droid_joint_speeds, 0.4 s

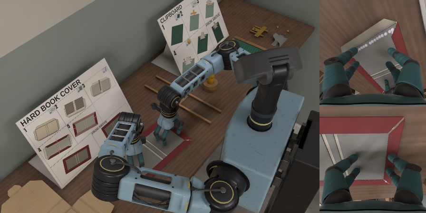R joints 71 44 -89 115 -109 85 -3, 393 -128 18, 0 -2 -100, -25 -97 2, 65, tips 19 -40 131, 19 41 131, -19 40 131, -19 -40 131. L joints 100 24 -116 100 -84 65 27, 443 54 45, 1 -4 -100, 70 -71 4, 64, tips 19 40 131, 19 -41 131, -19 -41 131, -19 40 131. Torso joints 710. Base. Camera -27 714 1205, 33 -59 -74, -88 -48 0

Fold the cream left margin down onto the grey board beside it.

[0.00, 0.00, 0.00, 0.00, 0.00, 0.00, 0.00, 0.56, 0.000, 0.000, 0.000, 0.000, -0.003, -0.001, 0.000, 0.000, 0.000, 0.000, 0.000, 0.000, -0.04, 0.22, 0.03, 0.04, 0.04, -0.04, -1.66, 0.43, 0.000, 0.000, 0.000, 0.000, 0.000, 0.000, 0.000, 0.000, 0.000, 0.000, 0.000, 0.000, 0.001, 0.000, 0.000, 0.000]
